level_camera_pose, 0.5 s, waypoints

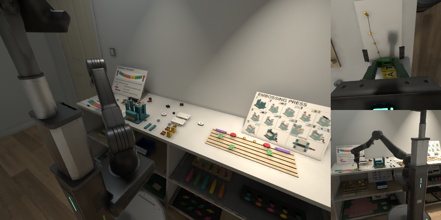R -490 619 1161, 0 100 0, -52 0 -86, 45. Base. Camera 654, 1 49 87, 100 -1 0
R378655540500600500448500414045 B500500500

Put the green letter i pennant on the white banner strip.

R377661540500600500448500414035
